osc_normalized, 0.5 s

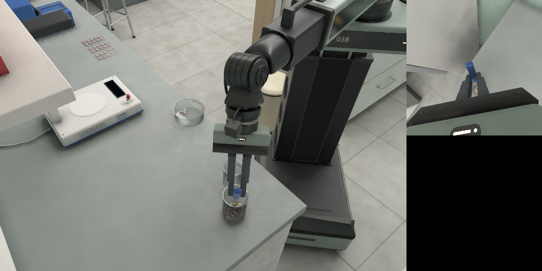R 675 -340 167, 39 1 -92, 4 -100 0, 15. Camera 1092 -348 767, -68 -11 -72, -14 99 -1

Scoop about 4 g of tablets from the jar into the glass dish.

[-0.057, 0.057, 0.051, 0.041, -0.121, 0.532, 1.00]
